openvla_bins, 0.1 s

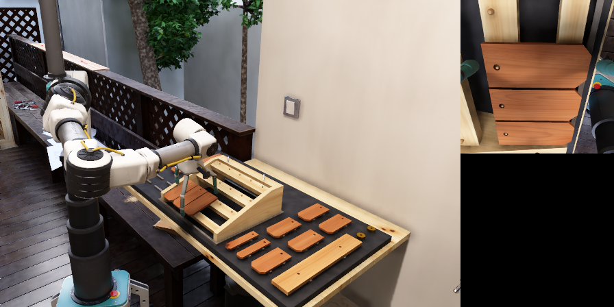R -137 150 1354, -4 72 69, -97 13 -19, 160, tips 0 -86 199, 75 43 199, -75 43 199. Base. Camera 764, 3 -92 -39

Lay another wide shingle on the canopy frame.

126 114 137 127 128 129 234 128 128 128 128 128 128 128 128 128 128 128 128
